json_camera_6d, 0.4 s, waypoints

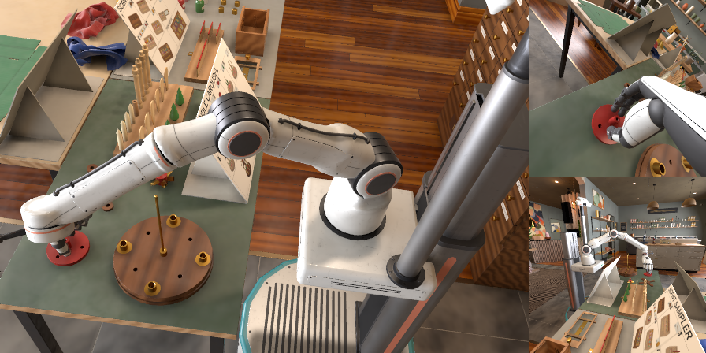R -499 160 1183, -8 67 74, -29 -72 63, 36, tips 21 38 176, 34 95 178, 9 95 178, -14 57 94, -30 56 85. Base. Camera 1059, 9 -67 -74
{"arm": {"position": [-0.499, 0.160, 1.183], "rotation": [-0.954, 0.161, -0.253, -0.289, -0.723, 0.628], "gripper": 0.036, "thumb": [0.021, 0.038, 0.176], "index": [0.034, 0.095, 0.178], "middle": [0.009, 0.095, 0.178], "ring": [-0.014, 0.057, 0.094], "little": [-0.030, 0.056, 0.085]}, "base": [0.000, 0.000, 0.000]}

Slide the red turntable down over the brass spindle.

{"arm": {"position": [-0.499, 0.160, 1.182], "rotation": [-0.954, 0.161, -0.254, -0.289, -0.723, 0.628], "gripper": 0.012, "thumb": [0.022, 0.051, 0.176], "index": [0.034, 0.083, 0.178], "middle": [0.009, 0.083, 0.178], "ring": [-0.014, 0.057, 0.094], "little": [-0.030, 0.055, 0.085]}, "base": [0.000, 0.000, 0.000]}
